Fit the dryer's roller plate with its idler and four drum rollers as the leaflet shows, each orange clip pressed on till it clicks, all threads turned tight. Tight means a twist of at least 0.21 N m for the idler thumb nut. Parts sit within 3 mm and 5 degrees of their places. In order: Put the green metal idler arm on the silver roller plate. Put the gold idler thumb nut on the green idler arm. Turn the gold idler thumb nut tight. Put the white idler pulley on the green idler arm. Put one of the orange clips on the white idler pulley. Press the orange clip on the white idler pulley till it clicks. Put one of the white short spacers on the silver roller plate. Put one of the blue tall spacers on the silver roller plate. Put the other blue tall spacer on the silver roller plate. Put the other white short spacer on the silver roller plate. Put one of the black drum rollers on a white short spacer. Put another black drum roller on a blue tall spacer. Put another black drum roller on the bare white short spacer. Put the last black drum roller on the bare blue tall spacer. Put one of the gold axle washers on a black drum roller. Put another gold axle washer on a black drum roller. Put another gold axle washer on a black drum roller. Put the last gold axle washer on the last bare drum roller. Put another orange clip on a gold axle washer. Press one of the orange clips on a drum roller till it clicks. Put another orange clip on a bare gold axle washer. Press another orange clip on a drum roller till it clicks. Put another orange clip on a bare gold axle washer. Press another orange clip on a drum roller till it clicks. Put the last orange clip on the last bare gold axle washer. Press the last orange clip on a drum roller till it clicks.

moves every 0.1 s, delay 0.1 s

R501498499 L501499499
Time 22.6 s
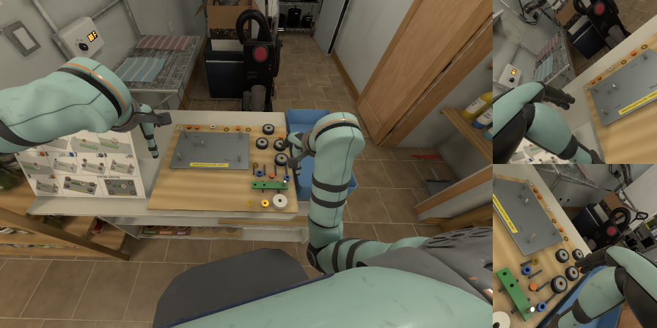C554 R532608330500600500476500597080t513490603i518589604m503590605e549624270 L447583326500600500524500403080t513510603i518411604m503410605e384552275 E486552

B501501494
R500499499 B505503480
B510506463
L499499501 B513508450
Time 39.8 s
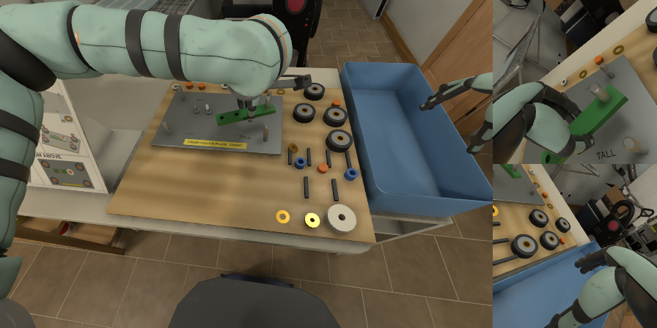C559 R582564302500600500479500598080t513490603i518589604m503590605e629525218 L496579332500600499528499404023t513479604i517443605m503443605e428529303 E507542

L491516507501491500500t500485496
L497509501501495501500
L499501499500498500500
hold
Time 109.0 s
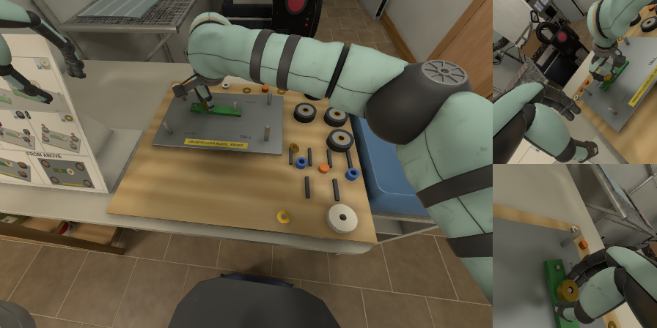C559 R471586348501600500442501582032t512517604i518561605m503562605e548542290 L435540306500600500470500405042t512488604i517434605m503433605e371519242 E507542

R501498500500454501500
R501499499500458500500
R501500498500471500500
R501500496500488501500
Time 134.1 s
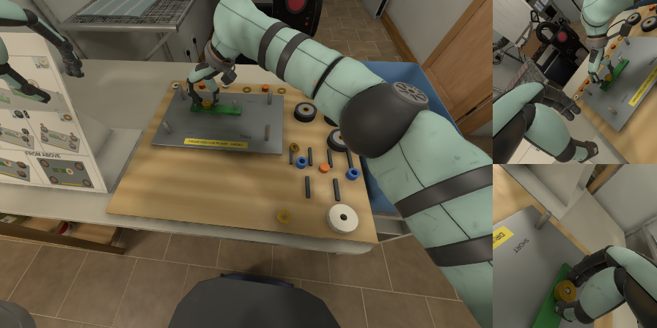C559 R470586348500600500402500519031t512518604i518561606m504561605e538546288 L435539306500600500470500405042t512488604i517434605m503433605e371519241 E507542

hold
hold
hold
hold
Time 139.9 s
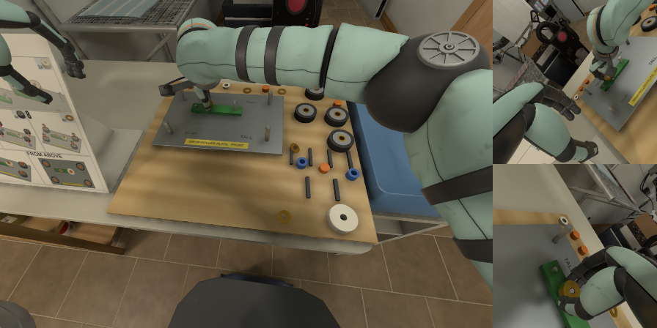C559 R471587348499600499482501598018t513524604i517555605m503556605e540533288 L435540306500600500470500405042t512488604i517434605m503433605e371519242 E507542

R502497499501515499500
R503497498
hold
Rt500522491i500484494m501490496
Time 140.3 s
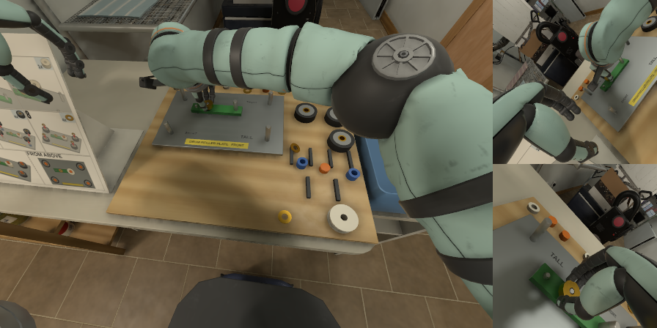C559 R471587348499600500514500599018t514524604i517555605m503556605e532532285 L435540306500600500470500405042t512488604i517434605m503433605e372519242 E507542

Rt500510497i500493498m500496499
Rt499500500i500501500m500501500
Rt500499500
Rt500499500i499501500m500502500
Rt500498500i499501500m500502500
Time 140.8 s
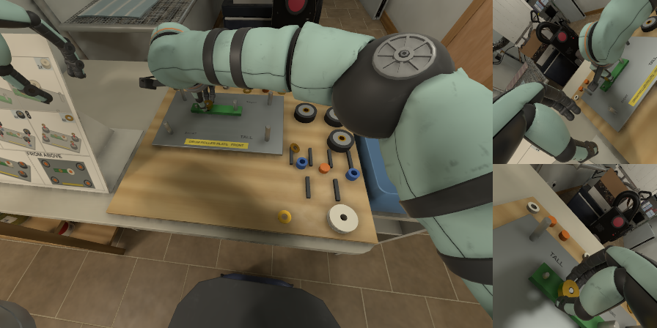C559 R471587348500600500514500599022t514523604i518557605m503557606e532532286 L435540306500600500470500405042t512488604i517434605m503433605e372519242 E507542

Rt499496500i499503500m500504500
Rt498495500i500505500
hold
Rt499498500i501501500
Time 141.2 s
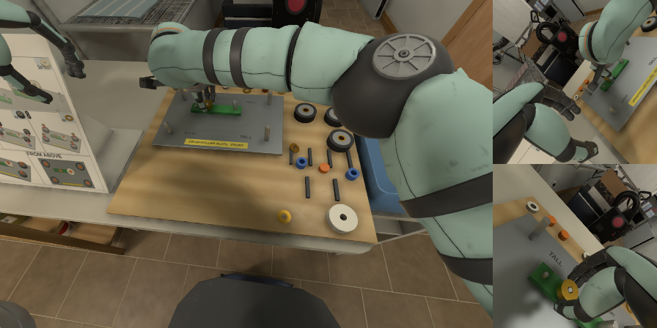C559 R471587348500600500514500599030t514518604i517561605m503561606e532532286 L435540306500600500470500405042t512488604i517434605m503433605e371519242 E507542

hold
R501498499500485500500
R502498499500463500500e531503511
R503499499500451500500
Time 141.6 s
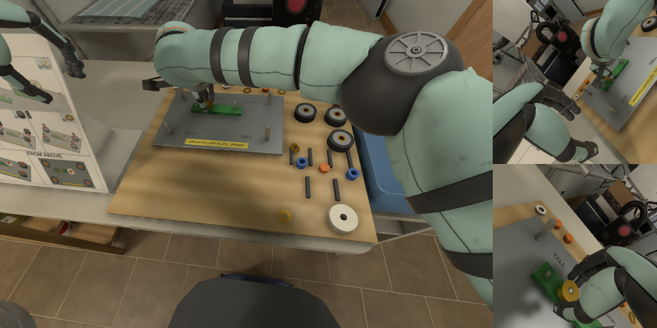C559 R471587348500600500497500600032t513517604i518561605m503561606e535532287 L435540306500600500470500405042t512488604i517434605m503433605e372519242 E507542

R502498498500449500500
R502498499500449500500
R501498499500448501500
R501498500500451501500
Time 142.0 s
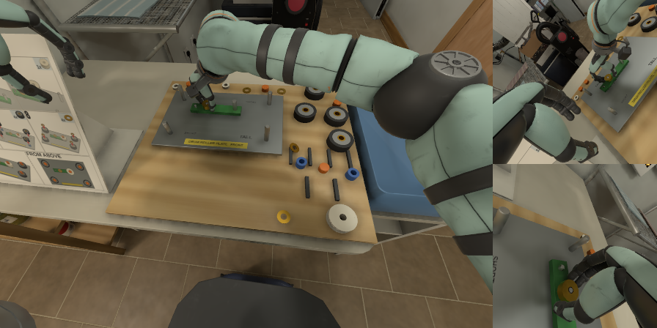C559 R471586348502600500428501569032t513517604i518561605m503561606e548539290 L435539306500600500470500405042t512488604i517434605m503433605e371519242 E507542

R502498500500455501500
R501499499500463501500
R501500497500480501500
hold
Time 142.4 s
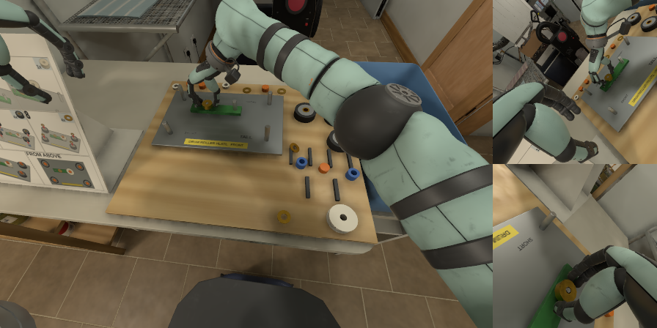C559 R471586348500600500402500518032t513517604i518561605m503561606e538547288 L435539306500600500470500405042t512488604i517434605m503433605e371519241 E507542

hold
hold
hold
Rt500502500i500499500m500497499
R501498497500503499500t500505500i500495500m500494499
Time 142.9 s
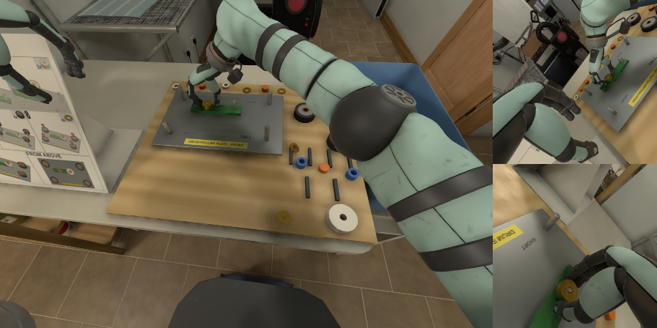C559 R471586348500600500401500513032t513517604i518561605m503561606e537547288 L435539306500600500470500405042t512488604i517434605m503433605e371519242 E507542

R501497498500518499500
R501498498501534500500t499504500i500495500m500495500e534494507
R501498497501544501500t500499500i500495500m500496500
R501498497500549501500t500499500i500499500m500501500
